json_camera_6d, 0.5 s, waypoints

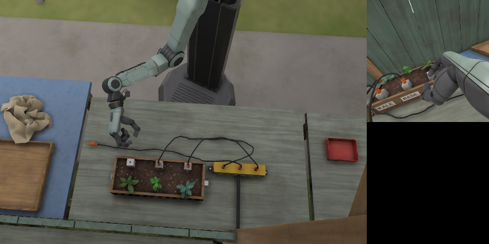R -219 81 1358, 66 65 37, -56 76 -34, 12, tips 22 35 129, 23 78 131, 8 52 89, -14 49 79. Base. Camera 1457, 0 -35 -94
{"arm": {"position": [-0.219, 0.081, 1.358], "rotation": [0.504, -0.022, -0.863, -0.555, 0.757, -0.344], "gripper": 0.012, "thumb": [0.022, 0.035, 0.129], "index": [0.023, 0.078, 0.131], "middle": [0.008, 0.052, 0.089], "ring": [-0.014, 0.049, 0.079]}, "base": [0.000, 0.000, 0.000]}

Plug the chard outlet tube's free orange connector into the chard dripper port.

{"arm": {"position": [-0.317, 0.033, 1.377], "rotation": [0.858, 0.136, -0.495, -0.378, 0.820, -0.430], "gripper": 0.012, "thumb": [0.022, 0.034, 0.129], "index": [0.024, 0.078, 0.130], "middle": [0.008, 0.052, 0.089], "ring": [-0.014, 0.048, 0.079]}, "base": [0.000, 0.000, 0.000]}
